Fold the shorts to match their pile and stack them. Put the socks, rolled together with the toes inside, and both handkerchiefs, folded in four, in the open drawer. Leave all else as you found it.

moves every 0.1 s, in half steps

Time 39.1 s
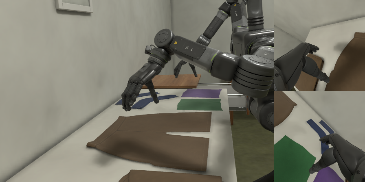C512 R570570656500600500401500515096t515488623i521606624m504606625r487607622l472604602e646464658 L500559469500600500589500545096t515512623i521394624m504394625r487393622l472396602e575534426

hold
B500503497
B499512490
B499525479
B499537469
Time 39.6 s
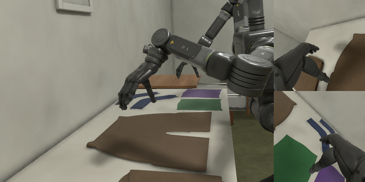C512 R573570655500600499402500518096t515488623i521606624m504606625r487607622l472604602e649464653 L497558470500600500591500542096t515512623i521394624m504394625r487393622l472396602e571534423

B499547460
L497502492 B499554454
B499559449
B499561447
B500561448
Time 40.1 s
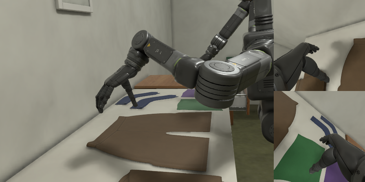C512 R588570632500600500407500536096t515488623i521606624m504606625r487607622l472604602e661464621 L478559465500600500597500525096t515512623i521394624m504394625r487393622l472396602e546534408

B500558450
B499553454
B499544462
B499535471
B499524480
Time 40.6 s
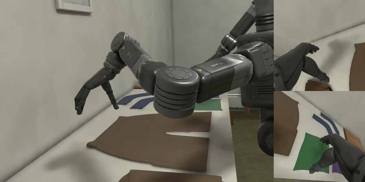C512 R595570614500600500413500549096t515488623i521606624m504606625r487607622l472604602e667464590 L463559464500600501599500510096t515512623i521394624m504394625r487393622l472396602e520534398

B499511490
hold
hold
hold
hold
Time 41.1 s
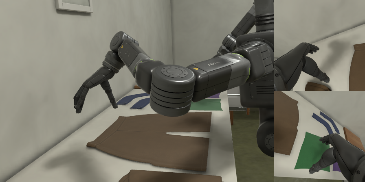C512 R596570614500600500413500550096t515488623i521606624m504606625r487607622l472604602e668464587 L463559465500600500600500509096t515512623i521394624m504394625r487393622l472396602e517534398

hold
hold
hold
hold
hold
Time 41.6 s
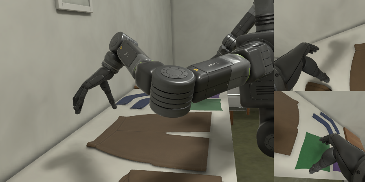C512 R596570613500600500413500550096t515488623i521606624m504606625r487607622l472604602e668464587 L463559465500600500600500510096t515512623i521394624m504394625r487393622l472396602e518534397

hold
R498498502498500502500
R495498505497502506500
R491500507493504511500
R487500512492504515500
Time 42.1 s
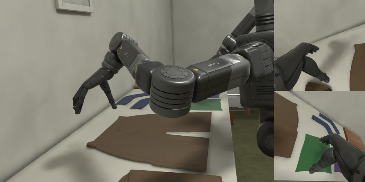C512 R594570614495600497414497552096t515488623i521606624m504606625r487607622l472604602e670466588 L463559465500600500600500510096t515512623i521394624m504394625r487393622l472396602e518534397

R484500514490504517500
R481502512488504520500e540550529
R479506513490504517500e544562533
R479512511494506515500e543572537
R477520507495506511500e537578540
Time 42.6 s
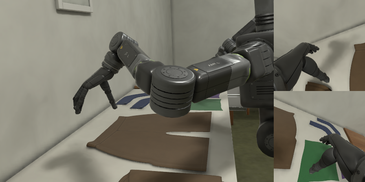C512 R589572617479597489418489556096t515488623i521606624m504606625r487607622l472604602e680480596 L463559465500600500600500509096t515512623i521394624m504394625r487393622l472396602e518534397

R472524501495504509500e531588542
R467526494495504507500e524594543
R460526487495502505500e514600545
R453526480494498503500e501606544
R448524472494494501500e489608544
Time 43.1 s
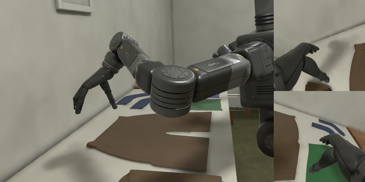C512 R578579613475595484419488557096t515488623i521606624m504606625r487607622l472604602e684505608 L463559465500600500600500510096t515512623i521394624m504394625r487393622l472396602e518534397

R441520463494492501500e471608542
R436516452496488500500e457604542
R432514442496484499500
R430504436498480498500
R433500430500476496500e415586529
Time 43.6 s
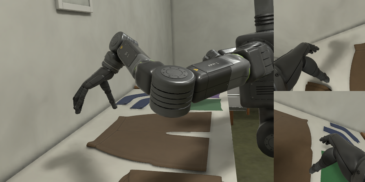C512 R561583599479595477411491545096t515488623i521606624m504606625r487607622l472604602e672532618 L463559465500600500600500510096t515512623i521394624m504394625r487393622l472396602e518534397

R439490427503474494500e410568525
R444484422507474493500e402556520
R450482422509472493500
R454476423511470493500
R463476426513472492500
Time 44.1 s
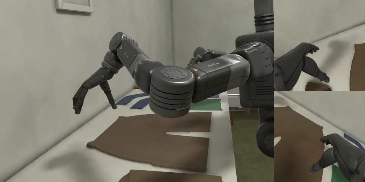C512 R548578579491598481402495521096t515488623i521606624m504606625r487607622l472604602e646547623 L462559465500600500600500510096t515512623i521394624m504394625r487393622l472396602e517534397

R471474431513472494500
R478472436514474496500
R483474444516476496500
R488476449516478496500
R491478459514482496500
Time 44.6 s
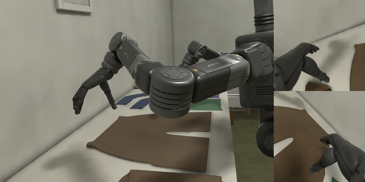C512 R543572564499600493400498498096t515488623i521606624m504606625r487607622l472604602e623549621 L462559465500600500600500510096t515512623i521394624m504394625r487393622l472396602e517534397

R496480466512486499500e450498488
R497484474510488499500e460500489
R500488482506490499500e473498491
R501492490504494500500
hold
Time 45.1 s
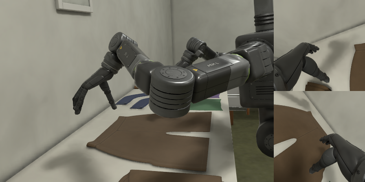C512 R542569559500600500401500490096t515488623i521606624m504606625r487607622l472604602e614549619 L462559465500600500600500510096t515512623i521394624m504394625r487393622l472396602e518534397

hold
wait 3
R504498500
R506496499
hold
hold
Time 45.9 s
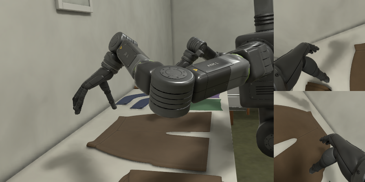C512 R542569559500600500401500490096t515488623i521606624m504606625r487607622l472604602e614548619 L462559465500600500600500510096t515512623i521394624m504394625r487393622l472396602e518534397

hold
R501500476500496500500t500504501i500496501m500496500r500496500l500497502
R500500450500490500500t500510501i500490501m500490500r500490500l500493504
R497500430500486500500t500511501i500488501m500488500r500488500l500491504
R497500424500486500500t500512500i500488500m500488500r500488500l501491504
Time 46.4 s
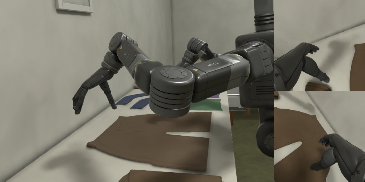C512 R542569548500600500402500483082t515498624i521594626m504596625r488596622l472596606e607550616 L462559465500600500600500510096t515512623i521394624m504394625r487393622l472396602e518534397

R497502414500486500500t500512500i500489500m500488500r500488500l501492503
R496502406500484500500t500504500i500498500m500499500r500494500
R496502404500482500500t500517500i500492500m500495500r500494500l500494502
R498502400498480500500t500503500i500497500m500496500l500496501
R497502398498482500500t500510500i500495500m500496500
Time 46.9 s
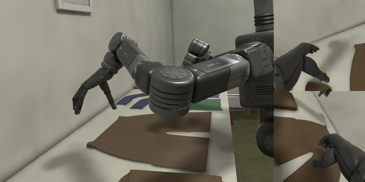C512 R540570522501600500406500467057t515513625i521584626m504586625r488585622l473587609e587551603 L462559465500600500600500510096t515512623i521394624m504394625r487393622l472396602e517534397

R497500398500482500500t500496500i500500499m500497500
R498500402500482502500i500501500
R498502405498482502500i500501500
R497502412498484500500
R498500420498486500500
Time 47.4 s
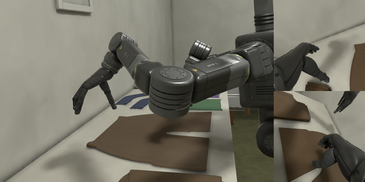C512 R539571499500600500411500454060t515510625i521585625m504584625r488585622l473587609e571552584 L462559465500600500600500510096t515512623i521394624m504394625r487393622l472396602e517534397

R499500430500488500500e465480448
R499500440500488500500e469460463
R500498466e482466482
R503498490
hold
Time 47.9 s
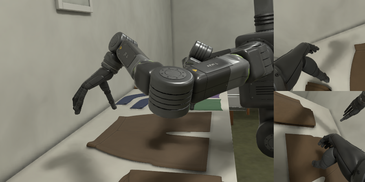C512 R538572487501600500415501447060t515510625i521584625m504584625r488585622l473587609e565546576 L462559465500600500600500510096t515512623i521394624m504394625r487393622l472396602e517534398

hold
R503498492498498502500t500502500i500497500m500497500r500497500l500498500e496492497 L500498514500508500500t500498501i500502501m500503500r500503500l500502501
R502498484498494502500t500504500i500495500m500495500r500495500l500496500e493484491 L499498526500518500500t500492501i500508501m500508500r500508500l500506503
R504500479500494500500l500496500e490478487 L498500534500524500500t500489501i500511501m500512500r500512500l500508504
R503500477500494500500t500504500i500498500m500499500l500497500e490478485 L497502539500526500500t500488500i500513500m500512500r500512500
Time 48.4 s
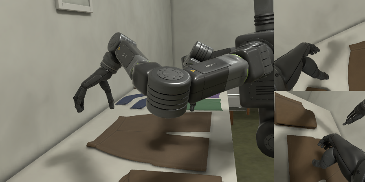C512 R538572483500600500417500445052t515513625i521580625m504580625r488580622l473583609e564543575 L461559470500600500600500496084t515503624i521404626m504403625r488403622l472402606e516534399

R503502475500492500500t501513498i500494499m500497499e490480485 L497506541500526500500t500488500i500511500m500512500r500512500l500504502
R505506475500492500500t500501500i500499500m500499500e490480485 L497510543500528502500t500487500i500512500m500512500r500512500l501507503
R505506475500492500500e488474485 L497514545500532502500t500488500i500511500m500512500r500512500l501512503
R505508473500490500500e488468485 L497516545500534500500t500491500i500504500m500502500r500506500
R505510473498490502500e490468485 L495520545500534500500t500499500i500501500m500501500r500501500l500503501
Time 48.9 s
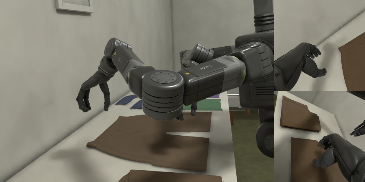C512 R539574476500600500422500438049t515515625i521579625m504579625r488580622l473582609e562536571 L460563481500600500595499469054t515486624i521418625m504417625r488419622l473415610e513537404

R505514473498490502500e494482483 L496522547502534500500t500499500i500501500m500501500r500502500l500503500
R505516473500490500500 L497526545502536502500t500487498i500509499m500506499r500502500
R505518473500490500500 L497528545500538502500t500499500i500502500m500502500l500500499
R505522473500490500500 L497536543500538500500t500495500i500503500m500502500l500501499
R505522475498490500500 L495536543500538500500t500506501i500497501
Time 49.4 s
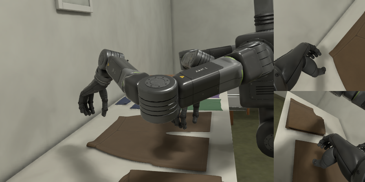C512 R539579470500600500427500432049t515515625i521579625m504579625r488580622l473582609e560536566 L458571492500600500581500442046t515482624i521422625m504420625r488420622l473416609e511540409

R505524475498490500500 L497538541500538502500l500502500
R505524477500490502500e498530480 L499538540500538502500i500498500
R505524477500490502500e500532480 L498538536502536500500
R505526479500490500500e500524482 L498540534500536500500
R506526481498490500500 L498538531500534502500
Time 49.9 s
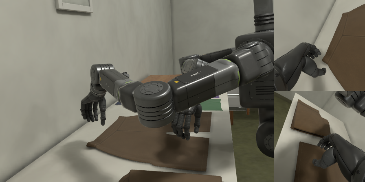C512 R540587463500600500434500425049t515515625i521579625m504579625r488580622l473582609e560542561 L457583503500600500554500416050t515485624i521420625m504421625r488420622l473418609e509545416

R504528483498490500500 L499538528500532502500
R504530485500492500500e504534485 L499540526500532500500
R504534485500494500500e510552483 L499544524500530500500
R504538487500494502500e514560484 L500546520500528500500
R505540489500494502500e518562486 L500548518500526500500
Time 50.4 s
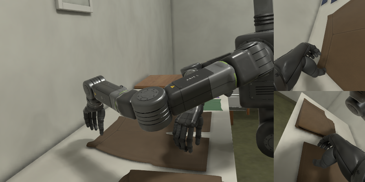C512 R541596459500600500440499420049t515515625i521579625m504579625r488580622l473582609e562552558 L456595509500600500529500404050t515485624i521420625m504421625r488420622l473418609e508551423

R505538491500494500500e521560487 L502544516500524502500
R505534491500494500500e521554487 L502538514500520502500
R503520496e513532492 L501522508500512500500
hold
R502498502
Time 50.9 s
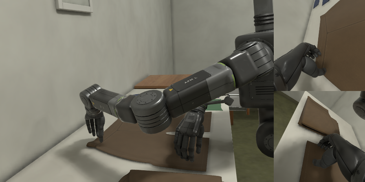C512 R541602457500600500442500418049t515515625i521579625m504579625r488580622l473582609e566563556 L456602511500600500518500402050t515485624i521420625m504421625r488420622l473418609e507554429

hold
hold
R502498500
hold
L504496500
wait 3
L502498502
R502502502 L502502502
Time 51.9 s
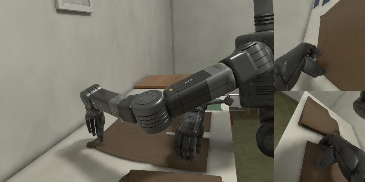C512 R541602457500600500442500418049t515515625i521579625m504579625r488580622l473582609e566563556 L456602511500600500518500402050t515485624i521420625m504421625r488420622l473418609e507554428

R502504502 L502504502
R502506502 L502504500
R502506500 L502504500
R502506500 L502504502
R504504500 L502504502
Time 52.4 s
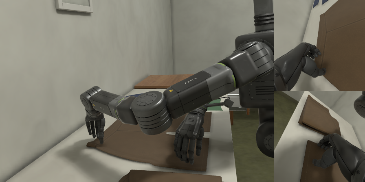C512 R541604457500600500442500418049t515515625i521579625m504579625r488580622l473582609e566564556 L456604511500600500518500402050t515485624i521420625m504421625r488420622l473418609e508555429

R504504501 L502502502
R502506502 L504504500
R502506500 L504504501
R502504500 L502504500
R502504500 L502504502
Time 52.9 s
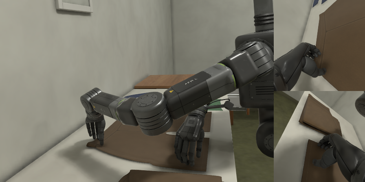C512 R541606457500600500442500418049t515515625i521579625m504579625r488580622l473582609e566565556 L456606511500600500518500402050t515485624i521420625m504421625r488420622l473418609e508556429

R502504502 L502504502
R502504502 L504504501
R502504500 L502504500
R502506500 L502504500
R502504500 L502504500
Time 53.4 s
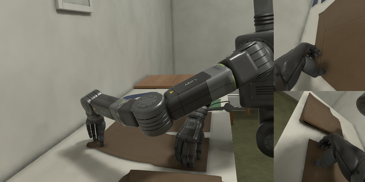C512 R541608457500600500442500418049t515515625i521579625m504579625r488580622l473582609e567565556 L456608511500600500518500402050t515485624i521420625m504421625r488420622l473418609e508556429

R502504502 L502504500
R502506502 L502504500
L502506500
Ri500501500m500501500
R502506502
Lm500499501
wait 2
Rt500505500i500495500m500495500r500495500l500496500 L502504500t500495500i500505500m500505500r500505500l500506500
